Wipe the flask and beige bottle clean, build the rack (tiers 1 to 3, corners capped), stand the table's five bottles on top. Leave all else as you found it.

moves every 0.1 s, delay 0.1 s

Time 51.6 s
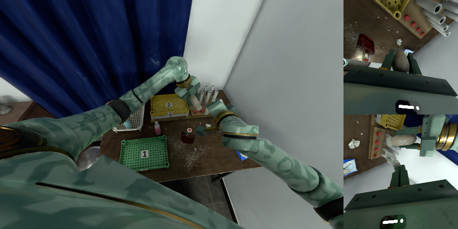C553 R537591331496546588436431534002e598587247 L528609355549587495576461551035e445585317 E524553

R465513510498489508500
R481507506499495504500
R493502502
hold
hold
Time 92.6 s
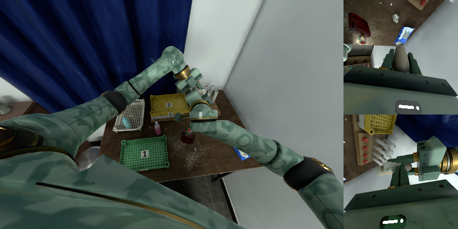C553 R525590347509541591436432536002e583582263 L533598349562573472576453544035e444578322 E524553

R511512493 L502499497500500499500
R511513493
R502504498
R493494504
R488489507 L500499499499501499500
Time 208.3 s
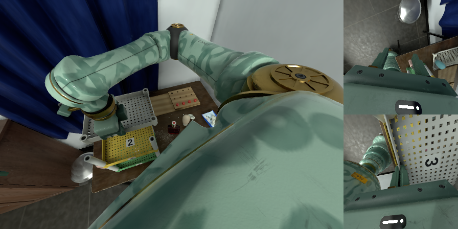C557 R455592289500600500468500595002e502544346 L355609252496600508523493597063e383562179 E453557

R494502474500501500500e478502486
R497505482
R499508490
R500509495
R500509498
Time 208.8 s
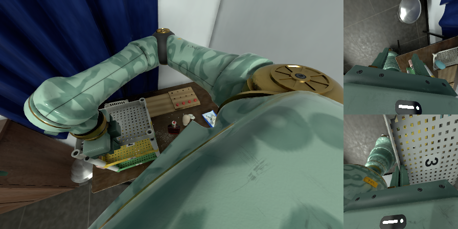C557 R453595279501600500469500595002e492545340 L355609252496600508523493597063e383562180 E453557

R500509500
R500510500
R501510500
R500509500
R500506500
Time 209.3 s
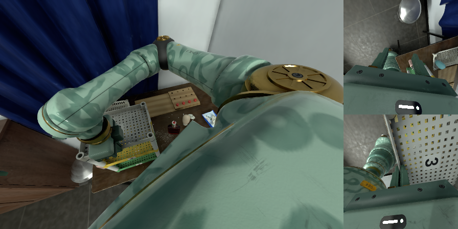C557 R453600279501600500469500595002e492550339 L355609252496600508523493597063e383562180 E453557

hold
hold
R501500500500500500522
hold
hold
hold
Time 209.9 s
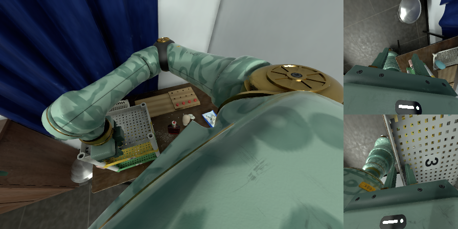C557 R453601279500600500469500595024e493551339 L355609252496600508523493597063e383562180 E453557

R500497500
R500482500
R501466503500500500507e499473504
R503461512500503499500e506469508
R506465523501507499514e515470512
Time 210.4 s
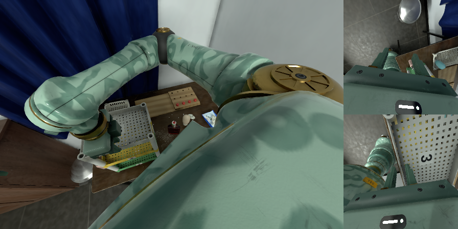C557 R453594279500600500469500595024e492545340 L355609252496600508523493597063e383562180 E453557

R511474539502514499500e529474519
R516483551504520499500e540478522
R521494559505525498500e546486521
R524501563506529498500e552492520
R527510562506531499500
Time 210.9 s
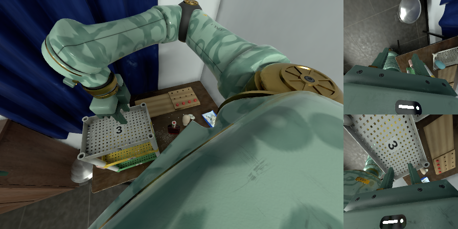C557 R460583304503600505503495600038e509532350 L355609252496600508523493597063e383562180 E453557

R528514561507532500500
R530519559508533500500
R531521557508534500500
R532524555509535501500e544512502
R532527554510535502500
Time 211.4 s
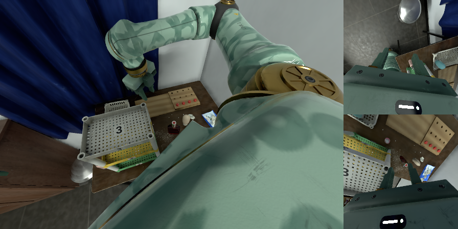C557 R475591336508599514558484580038e535534355 L355609252496600508523493597063e383562180 E453557

R533531551510534503500
R533533548510533504500
R533538546511534504500
R532541543511533505500
R531546541511532506500
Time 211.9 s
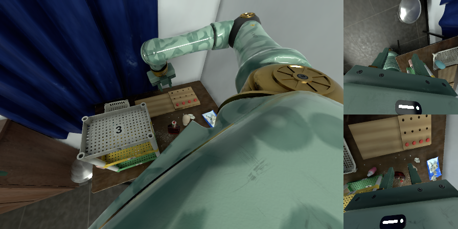C557 R492608361514596524594479527038e554540354 L355608252496600508523493597063e383562180 E453557

R530550538511532506500
R527554531511530506500
R523558526511528507500
R518561520511525507500
R514563515510523507500
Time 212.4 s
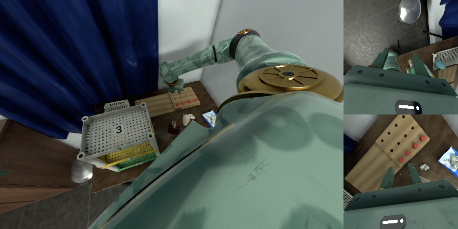C557 R505636379519592533595491471038e559550351 L355609252496600508523493597063e383562180 E453557

R509555508507516505500
R504544503504508503500
R502526500
hold
R500501498
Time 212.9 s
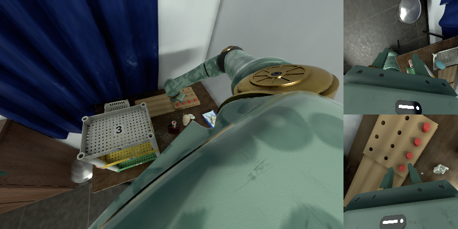C557 R509657382521591537588500452038e553561350 L355609252496600508523493597063e383562179 E453557

R500501498500500500500
hold
R500502500
R500514500e491505499
R500526500
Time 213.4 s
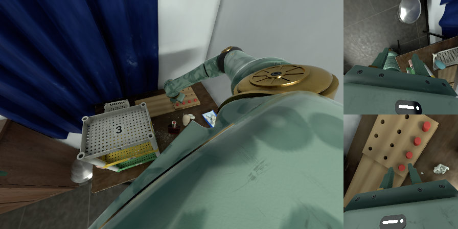C557 R509659382521591537588500452038e553562350 L355609252496600508523493597063e383562180 E453557

R500527501
R500521500
R500511500
hold
hold
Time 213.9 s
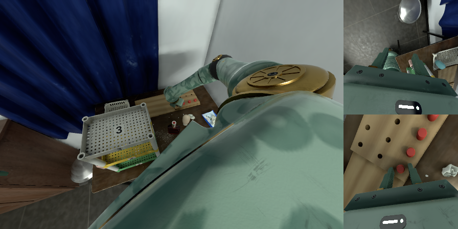C557 R509670382521591537588499452038e547568348 L355609252496600508523493597063e383562180 E453557

R500499500500500500462
R500500500
hold
hold
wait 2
R500483500
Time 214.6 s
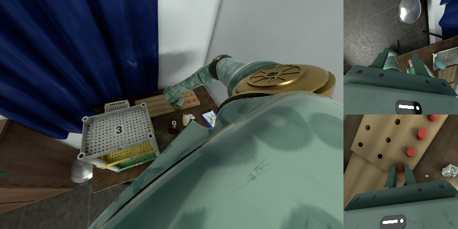C557 R508670382521591537588499452021e547568348 L355609252496600508523493597063e383562180 E453557

R500464499
R498448498
R495439497500497500500
R490435495500491500500e520467505
R486436491500485500500
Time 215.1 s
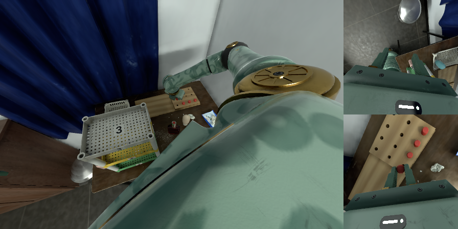C557 R507647381519591538589500455021e555558350 L355609252496600508523493597063e383562180 E453557

R480439487500481499500
R474442483500479499500
R469447478500478500500
R464451475500477500500
R459455471500475500500
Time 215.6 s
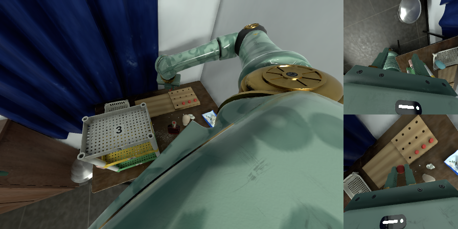C557 R494616372504591542599500490021e562546351 L355609252496600508523493597063e383562180 E453557

R456461468500474500500
R453465464500474500500
R452470462500474500500e465490507
R451474461500474500500
R451477460500475500500
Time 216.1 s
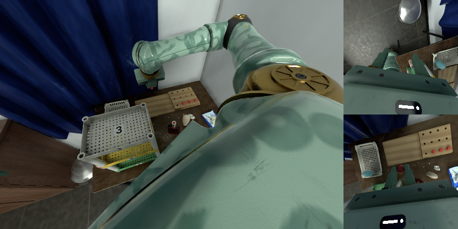C557 R470598354485591540593500536021e549542355 L355609252496600508523493597063e383562180 E453557

R450480459500475500500
R450483458500476500500
R450486457500477501500
R450488457500478501500
R450489457500479501500
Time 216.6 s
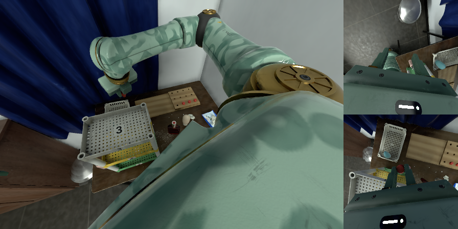C557 R443589332470591530569499573021e525539354 L355609252496600508523493597063e383562180 E453557

R450492457499481500500
R452496458499487500500
R456498461500493501500
R466502469500497501500
R477506479
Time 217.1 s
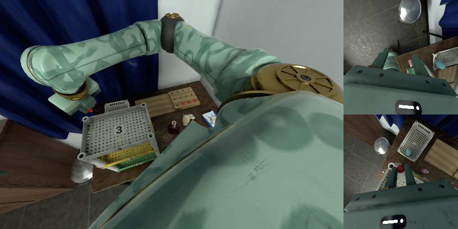C557 R419586310464591522549499587021e498538344 L355609252496600508523493597063e384562180 E453557

R488505490
hold
R501500500
hold
R500501500
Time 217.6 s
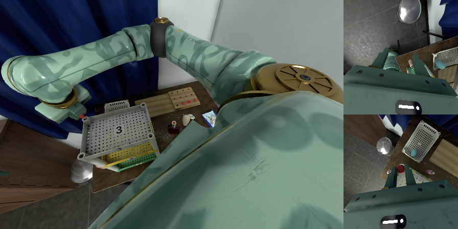C557 R414588306463591521549499587021e491539340 L355609252496600508523493597063e383562180 E453557

R499504501
R499508501
R500511500
R500511500
R500511500
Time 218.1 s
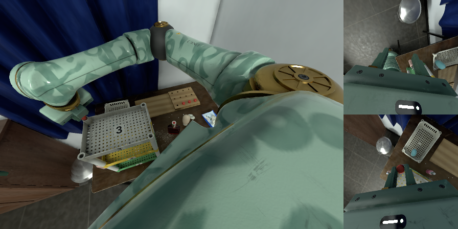C557 R414591307464591521549499587021e491541340 L355609252496600508523493597063e383562180 E453557

R500511500
R500507500
hold
hold
R500509501
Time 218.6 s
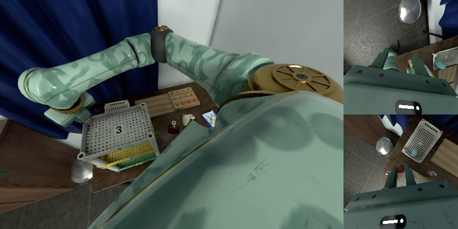C557 R413594307463590521549499587021e491543340 L355609252496600508523493597063e383562180 E453557

R499513501
R499515501
R499514501
R500508501
R502502500499500498514
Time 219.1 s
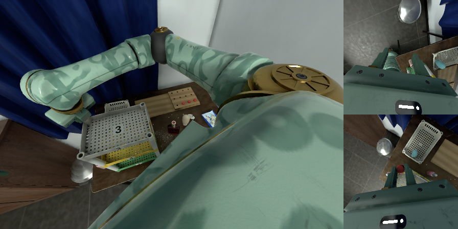C557 R412594307462590522549499587021e491544340 L355609252496600508523493597063e383562180 E453557

R502501500
hold
hold
hold
R500499500
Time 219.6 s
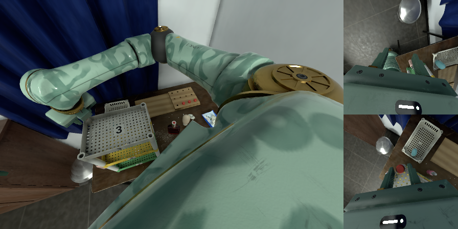C557 R414595307463591521549499587035e491544340 L355609252496600508523493597063e383562180 E453557

hold
hold
hold
R503488503
R507478508
R518479520
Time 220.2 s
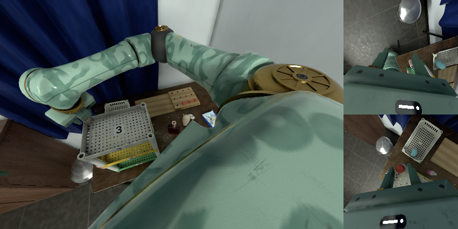C557 R414593307463591521549499587035e492543340 L355609252496600508523493597063e383562180 E453557

R531486533500500500503e537497523
R541493541
R547500544
R550505544
R551509542500503499500
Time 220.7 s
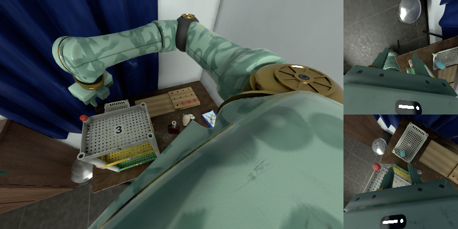C557 R430586324463590521549500587038e512540351 L355609252496600508523493597063e383562179 E453557

R552512541500511499500
R553515542500520500500
R553518540500526500500
R553520539500529499500
R553522538500531499500
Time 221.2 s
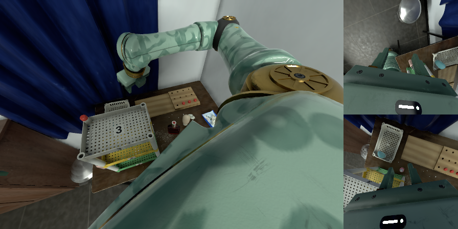C557 R457593346469590529569500573038e543543355 L355609252496600508523493597063e383562180 E453557

R553525538500532499500
R553528536500533499500
R552529534501534500500
R550532531501534500500
R550536531500534500500
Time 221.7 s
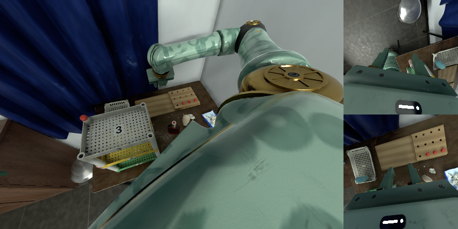C557 R485607366491591541598500522038e561545351 L355609252496600508523493597063e383562180 E453557

R547539528500533500500
R545543526500533500500
R540547522500531500500
R535551519500529500500
R529555514500527500500
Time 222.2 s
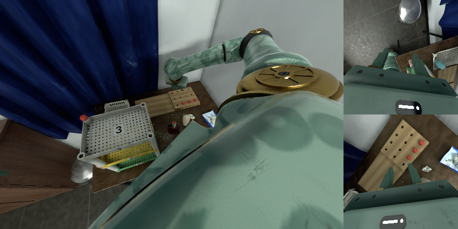C557 R509629381516591539592500462038e566549349 L355609252496600508523493597063e383562180 E453557

R522557511500524500500e478522502
R513551506500517500500e477521501
R506540502500509500500
R501522499
R499508499
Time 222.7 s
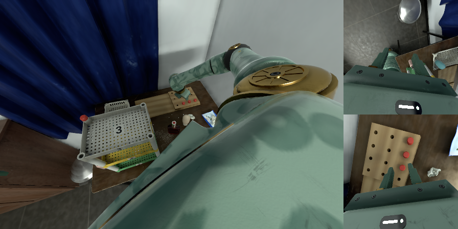C557 R520656386530591530572499431038e557560349 L355609252496600508523493597063e383562179 E453557

hold
hold
hold
hold
R500513499
R500527499
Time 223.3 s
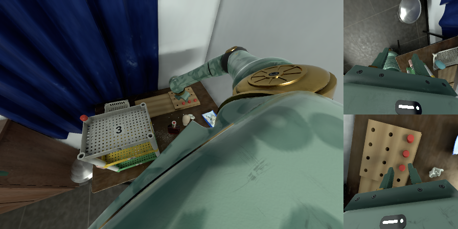C557 R520658386529591530572500431038e556562349 L355609252496600508523493597063e383562180 E453557

R500529499
R500521500
R500511499
hold
R500500499
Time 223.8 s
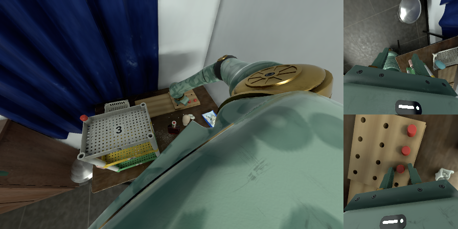C557 R520669386530591530572499431038e551568347 L355609252496600508523493597063e383562180 E453557

R500500500500501500462
hold
hold
hold
hold
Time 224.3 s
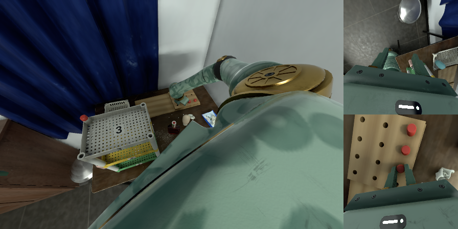C557 R520670386530591530572500431021e550569347 L355609252496600508523493597063e383562180 E453557

hold
R500482500500496500500
R499462501500491500500
R496446502500482500500
R492439503500472500500
R487439503500467500500
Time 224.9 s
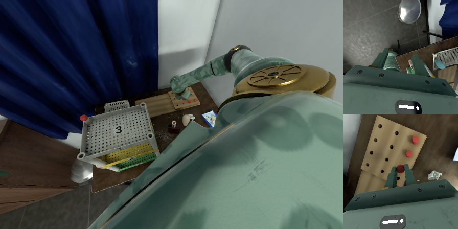C557 R518653386523591536584500446021e559560349 L355609252496600508523493597063e383562180 E453557

R482442504500466500500
R479445504500465500500
R476449503500464500500
R473452502500464500500
R471455501500465500500
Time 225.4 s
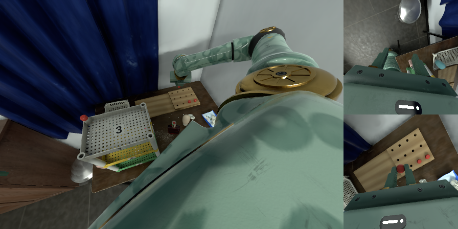C557 R508624388497591542600500507021e573547347 L355609252496600508523493597063e383562180 E453557

R470458500500466500500
R469460499500465500500
R467462497500465500500
R465464494500465501500e490492506
R465466491500465501500
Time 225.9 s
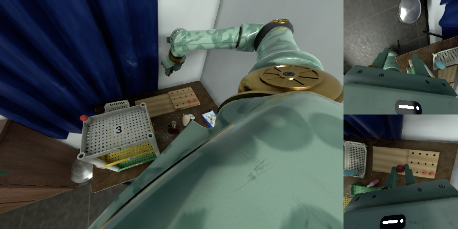C557 R491603387473591532576500565021e575542346 L355609252496600508523493597063e383562180 E453557

R465466489501465500500
R465468485501465500500
R466471481500465500500
R467473475500464500500
R469475469500465500500
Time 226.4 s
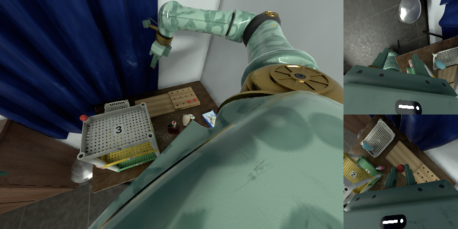C557 R473586379459591509522500597021e566539350 L355609252496600508523493597063e383562180 E453557

R473478462500466500500
R478482456500465500500
R486487451500465500500
R492492445500465500500
R500498442500466500500
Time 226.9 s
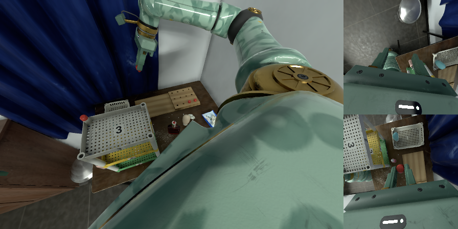C557 R461576357461591483459499591021e554538354 L355609252496600508523493597063e383562180 E453557

R507504440500466500500e494500501
R513512442499467500500
R516520447499470500500
R514526463499480499500
R509526479500490499500
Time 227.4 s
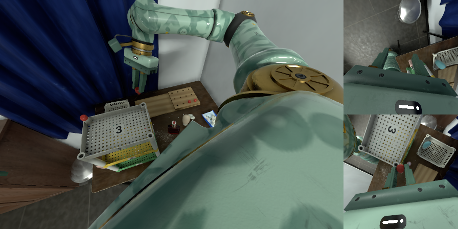C557 R466582328476591465416499554021e551540354 L355609252496600508523493597063e383562180 E453557

R505517490500496500500
hold
hold
hold
R500504500
R500509499
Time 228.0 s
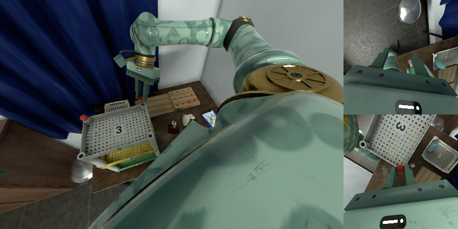C557 R467587324479591463413499549021e551543354 L355609252496600508523493597063e383562180 E453557

R500511499
R500511499
R500511500
R501511500
R501507500
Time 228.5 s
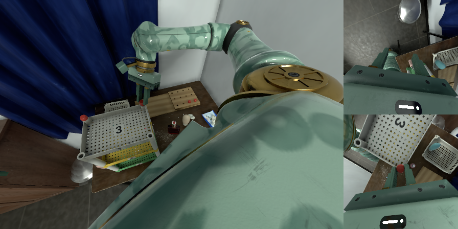C557 R467593324479591463413499549021e551545354 L355609252496600508523493597063e383562180 E453557

hold
hold
hold
R500509499
R499513498
R499514497
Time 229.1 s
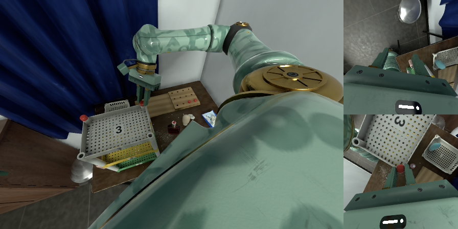C557 R467594324478590463413499549021e551546354 L355609252496600508523493597063e383562180 E453557

hold
R500506499
R501500500500500499514
R501499500
hold
